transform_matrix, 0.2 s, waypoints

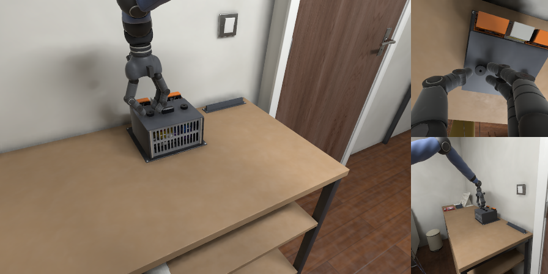R 951 13 956, 1 -5 -100, 14 -99 5, 29, tips 0 -27 176, 15 25 178, -15 25 178. Base. Camera 187 274 1388, 70 -44 -56, -51 -86 4
matrix: 0.990 0.138 0.009 0.951 0.139 -0.989 -0.051 0.013 0.002 0.052 -0.999 0.956; gripper: 0.029; thumb: 0.000 -0.027 0.176; index: 0.015 0.025 0.178; middle: -0.015 0.025 0.178
base: 0.000 0.000 0.000

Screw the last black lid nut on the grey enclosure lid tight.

matrix: 0.824 0.565 0.030 0.951 0.566 -0.823 -0.041 0.013 0.002 0.051 -0.999 0.954
